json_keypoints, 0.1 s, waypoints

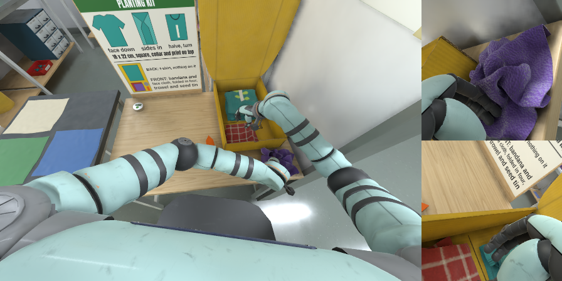R 502 -81 903, 0 0 -100, 74 67 0, 36, tips 13 15 104, 17 64 106, 3 64 105. L 337 -216 793, 0 0 -100, -92 38 0, 26, tips 12 -19 105, 18 -58 105, 4 -57 105. Base. Head 7 55. Camera 99 7 1411, 50 7 -86, 12 -99 -1
{"right": {"points": [502.3, -81.1, 1023.0, 481.1, -99.8, 903.0, 522.9, -62.0, 903.0], "thumb": [12.9, 15.0, 104.4], "index": [17.5, 64.2, 105.7], "middle": [3.2, 63.9, 105.0]}, "left": {"points": [337.8, -215.7, 912.6, 316.0, -207.1, 792.6, 358.8, -224.8, 792.5], "thumb": [12.2, -18.5, 104.5], "index": [17.5, -57.8, 105.2], "middle": [3.5, -56.9, 104.9]}, "base": [0.0, 0.0, 0.000], "head": [0.116, 0.967]}

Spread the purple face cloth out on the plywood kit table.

{"right": {"points": [502.3, -80.5, 1022.4, 481.1, -99.7, 902.5, 523.1, -62.0, 902.3], "thumb": [13.1, 14.5, 104.4], "index": [17.5, 64.0, 105.7], "middle": [3.2, 64.0, 104.9]}, "left": {"points": [339.2, -216.1, 910.5, 319.9, -208.4, 790.6, 357.2, -224.1, 790.4], "thumb": [12.5, -21.5, 104.4], "index": [17.5, -54.8, 105.1], "middle": [3.5, -55.2, 105.0]}, "base": [-0.2, 0.2, 0.000]}
